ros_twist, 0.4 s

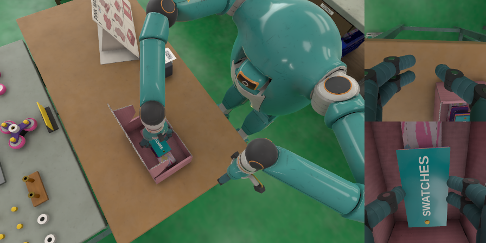R 548 6 879, 0 0 -100, -100 -3 0, 49, tips 0 -33 145, 12 33 146, -12 33 146. L 414 258 955, 8 -1 -100, 100 0 8, 24, tips 0 21 145, 12 -20 146, -12 -20 147. Base. Camera 650 272 1678, -26 -32 -91, -85 53 5

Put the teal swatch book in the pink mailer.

right_twist: {linear: {x: 0.003, y: 0.000, z: -0.042}, angular: {x: 0.00, y: 0.00, z: 0.00}}
right_gripper: {position: 0.035}
right_thumb: {thumb_x: 0.000, thumb_y: -0.018, thumb_z: 0.010}
right_index: {index_x: 0.000, index_y: 0.017, index_z: 0.008}
right_middle: {middle_x: 0.000, middle_y: 0.014, middle_z: 0.008}
left_twist: {linear: {x: 0.000, y: 0.000, z: 0.000}, angular: {x: 0.00, y: 0.00, z: 0.00}}
left_gripper: {position: 0.025}
left_thumb: {thumb_x: 0.000, thumb_y: 0.000, thumb_z: 0.000}
left_index: {index_x: 0.000, index_y: 0.000, index_z: 0.000}
left_middle: {middle_x: 0.000, middle_y: 0.000, middle_z: 0.000}
cmd_vel: {linear: {x: 0.000, y: 0.000}, angular: {z: 0.000}}
